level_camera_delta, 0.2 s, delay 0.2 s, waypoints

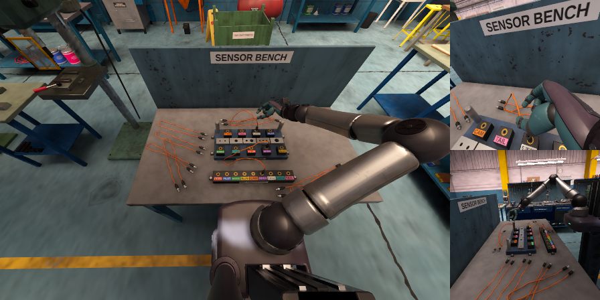R 183 581 600, -71 70 6, 1 -7 100, 10, tips 15 29 124, 15 65 125, 6 43 74, -10 40 66, -21 39 59. Base. Head 0 57. Camera 763, 0 84 54, 100 0 0

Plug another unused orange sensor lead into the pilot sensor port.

R402488551496504494501t500500500i500500499m501501500r500500500l500500500 B500500500
